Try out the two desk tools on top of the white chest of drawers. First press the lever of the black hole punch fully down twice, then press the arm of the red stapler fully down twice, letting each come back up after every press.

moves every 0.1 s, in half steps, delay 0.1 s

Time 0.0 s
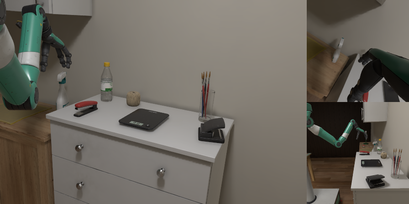C517 R391564572500600500541500591119t521486652i530630654m506630655

hold
Rt509505502i500504498m500501500
Rt546532501i502518492m500511498
Rt572569484i504529484m500528494
Rt565601459i506536476m500543485
Rt517609442i506530474m501545475
Rt481581452m501531478
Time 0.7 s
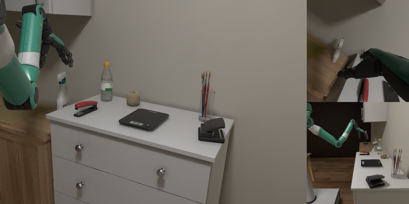C517 R391564572500600500541500591077t601565629i534660637m506666645

Rt476539477i502508492m501512490
Rt486511495i499500500m500499501
Rt496491508i491472521m499470520
Rt490473515i488430532m499407519
Rt477457514i491403524m501378475
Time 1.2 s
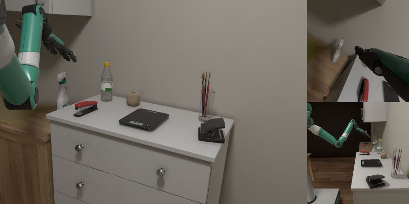C517 R391564572500600500541500591023t576620599i532657639m506669642

Rt462446501i497422508m503405448
Rt464455491i500456497m502457449
Rt477472492i500486497
Rt487487496i500496499m501497492
Rt497498498i500496499m501499494
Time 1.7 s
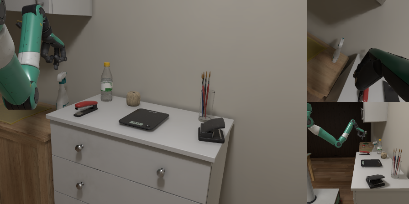C517 R391564572500600500541500591000t534558602i525567655m508555599

R509500497t497498498i501494499
R521500493i501495499m500500497
R541502486502502498500i501495499
R562502480504504499500i500497499
R581502473504504499500
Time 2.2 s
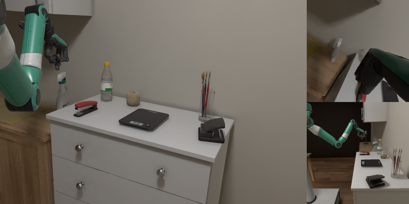C517 R398564570501600501542499591000t530555600i526561654m509554593

R592502468504504499500
R597502467506504499500
R599504467506506499500
R599504465505506497500
R599504467505504497500
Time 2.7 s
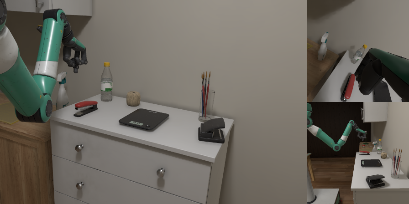C517 R427565560502600508547492588000t530555600i526560654m509554593

R599504467504506499500
R599504467504506499500
R599504467505504497500
R599502467505504497500
R597504467505506497500
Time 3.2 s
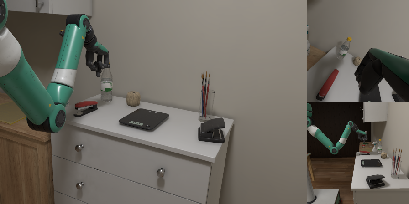C517 R455566551504599512550487586000t530555600i526560654m509554593

R599504465506506499500
R599502467506504499500
R599504467505506497500
R597504467505506497500
R597504467507504497500
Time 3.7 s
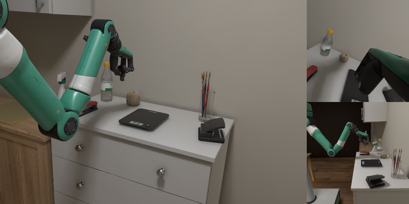C517 R482567542506598517554482582000t530555600i526560654m509554593

R597504467507504497500
R599504467507506497500
R599504467506506499500
R597504467504506499500
R597502465505506497500
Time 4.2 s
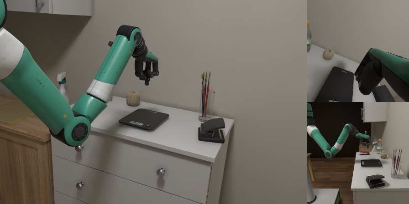C517 R507568534508597522557478579000t530555600i526560654m509554593

R599502467507504497500
R599504467507504497500
R597504467507506497500
R597502467507506497500
R599504465507506497500
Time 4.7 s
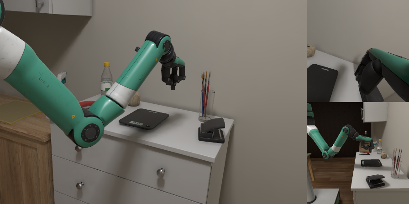C517 R538569524511596527561472575000t530555600i526560654m509554593

R599506467507506497500
R597508467505506497500
R597510467505504497500
R594516469
R588526472502502498500
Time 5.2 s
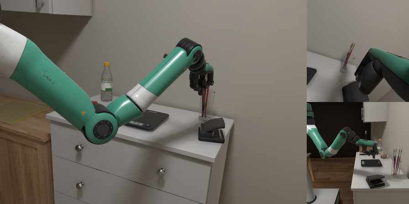C517 R563571516513594531563468571000t530555600i526560654m509554593

R575536478
R551536484
R530532491
R511520498
R502508500
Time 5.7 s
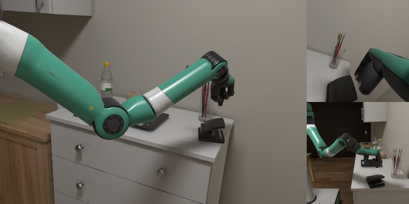C517 R578580511513594531563468570000t530555600i526560654m509554593

hold
hold
R506512501
R514528498
R517544497
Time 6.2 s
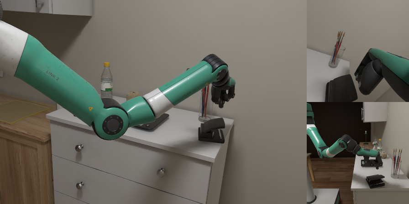C517 R580584511514594531563467570000t530555600i526560654m509554593

R512552498
R508554499
R502552498
R500550498
R502546498
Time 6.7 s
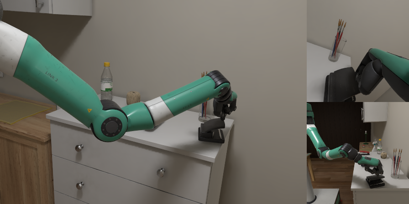C517 R582596511514594532563467570000t530555600i526561654m509554593

R500548498
R496546499
R494538501i501497499
R494530501i501496499
R493514503
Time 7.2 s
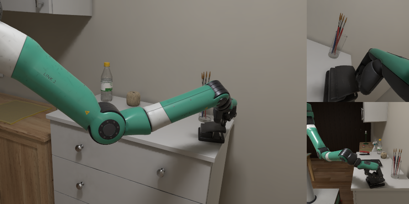C517 R583601510515593533563465570000t530555600i526562654m509554593

R491494505
R491474505i501494498
R493464505
R497466504i501494498
R500472500i500498499
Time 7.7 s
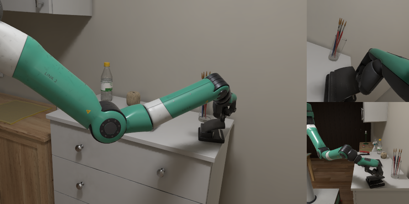C517 R582593511514594531563467570000t530555600i526558653m509554593

R500490500i500501500
R500514500
R500532500i500501500
R500540500i499502501
R502542498
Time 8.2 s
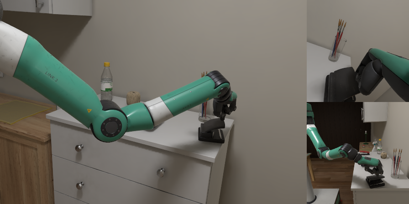C517 R582596511514594531563467570000t529554600i526559653m509554593

R500548498
R498546500i500499500
R496540499
R494534501i500497499
R496536501
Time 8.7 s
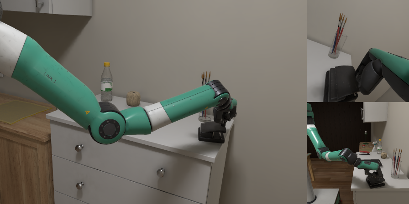C517 R583600510515593533563465570000t530555600i525562654m509554593

Ri501496499
R494536501495500503500i501496499
Ri501496499
R494532501i501495498
R494522501
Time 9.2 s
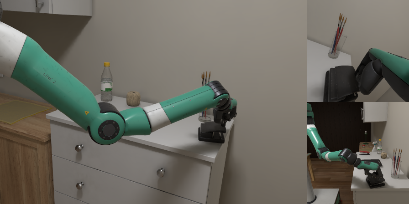C517 R583601510516593533563465569000t530555600i526562654m509554593

R493504503
R493474503i500496499
R494448501
R485424504498496502500i500497499
R470412509500494500500
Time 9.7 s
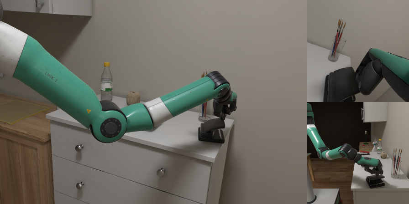C517 R580586511514594532562467571000t529554600i526559653m509554593

R444424517500492500500i500501500
R423446522498492502500
R410470528500490502500
R404488529500490500500i500501500
R400498528500492500500
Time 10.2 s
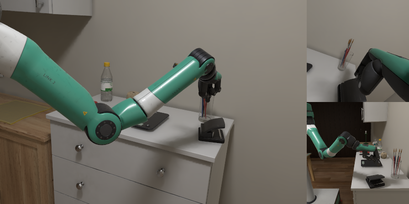C517 R560576517512594533557467575000t529554600i526559653m509554593

R400500530500490502500
R400502530500490502500
R400500530500490502500
R400500530500490502500
R402500529500490502500
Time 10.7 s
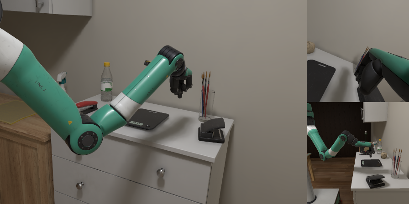C517 R529577526509594533550467580000t529554600i526560654m509554593

R400500528500492502500
R402500531500492502500
R402500531500490502500
R402500529500490502500
R402500529500490500500
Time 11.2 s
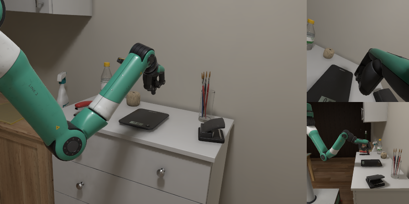C517 R504576533506594534544467584000t529554600i526560654m509554593

R402500529500490500500
R402500529500492502500
R404500529500492502500
R402500529500490502500
R402500529502490502500
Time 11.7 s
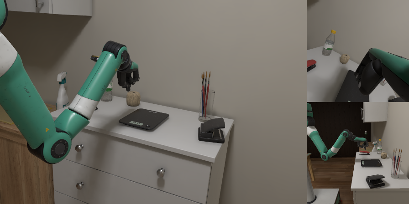C517 R477576541503594534537467587000t529554600i526560654m509554593

R402500529500490500500
R404500529500492500500
R404500531500492502500
R402500529500490502500
R402506529500492500500
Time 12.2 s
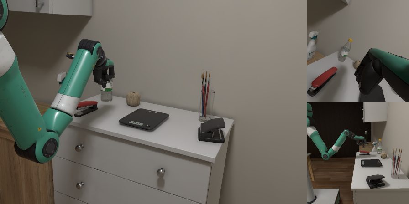C517 R449577549501594534530467590000t529554600i526560654m509554593

R404514527502494500500
R417522525
R432528519
R453528513
R472524508
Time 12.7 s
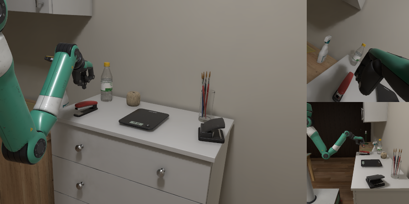C517 R428583555500594534528467590000t529554600i526560654m509554593

R489512504
hold
hold
R498512498
R495528495
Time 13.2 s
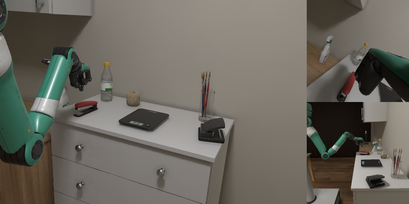C517 R426586555500594535527467590000t529554600i526560654m509554593

R493542495
R494550497
R496552497
R498550498
R499546496
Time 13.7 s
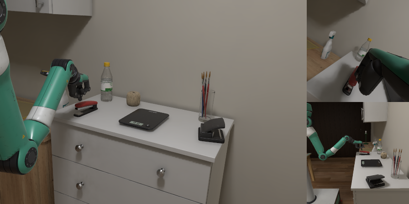C517 R425599554500594535527466590000t529554600i526559653m509554593

R499540494
R499544494i499502501
R499542496i499503501
R500536498
R502532500i500501500
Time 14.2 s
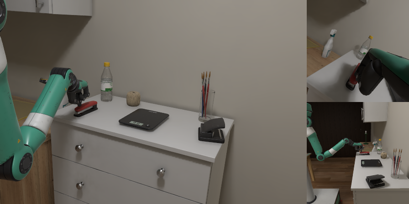C517 R425603553500593537527464589000t529554600i526560654m509554593

R502518502
R503502505
R503482507i499502501
R503470507i499501500
R503470505i499502501
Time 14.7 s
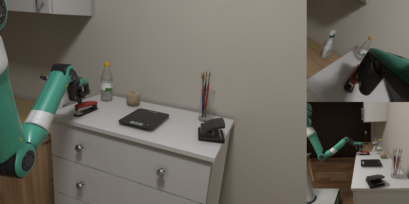C517 R425597554500594535527466590000t529554600i526560654m509554593

R502472502i500501500
R500490500i500501500
R500512500i500499500
R498530498i500501500
R498536498i500501500
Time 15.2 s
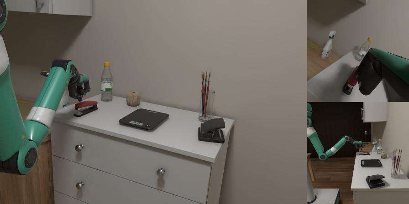C517 R425598554500594535527467590000t530555600i526560654m509554593

R499538496i500499500
R497544493i499503501
R499542496
R499538496i500501500
R500538498i500501501
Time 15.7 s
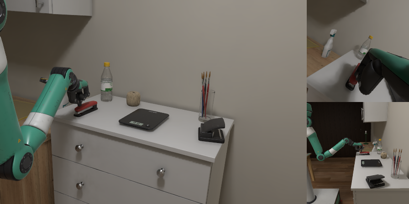C517 R425602553500593537527464589000t530555600i526560653m509554593

Ri500502501
R500538500i499503501
Ri500501500
R500534500i499500500
R502524502i500501500
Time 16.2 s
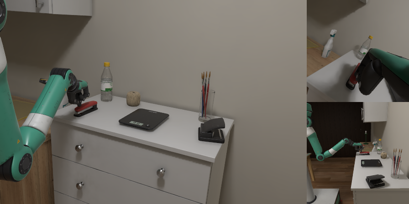C517 R425603553500593537527464589000t529554600i526560653m509554593

R502508502
R502478500
R500446498i500502500
R497422491
R493402483
